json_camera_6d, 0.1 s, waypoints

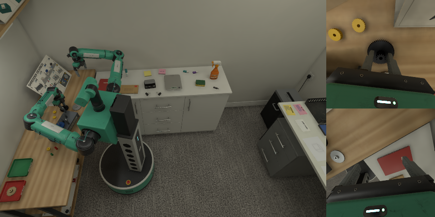R -745 -344 1779, 0 61 79, 28 -76 59, 110. L -909 -15 1760, 0 61 79, 20 -77 60, 34. Base. Camera 1406, 0 -61 -79
{"right": {"position": [-0.745, -0.344, 1.779], "rotation": [-0.961, -0.218, 0.168, 0.276, -0.759, 0.590], "gripper": 0.110}, "left": {"position": [-0.909, -0.015, 1.760], "rotation": [-0.980, -0.155, 0.122, 0.197, -0.774, 0.602], "gripper": 0.034}, "base": [0.000, 0.000, 0.000]}

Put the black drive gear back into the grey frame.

{"right": {"position": [-0.745, -0.344, 1.780], "rotation": [-0.961, -0.218, 0.168, 0.276, -0.759, 0.590], "gripper": 0.110}, "left": {"position": [-0.908, -0.015, 1.760], "rotation": [-0.981, -0.152, 0.122, 0.195, -0.777, 0.598], "gripper": 0.034}, "base": [0.000, 0.001, -0.001]}
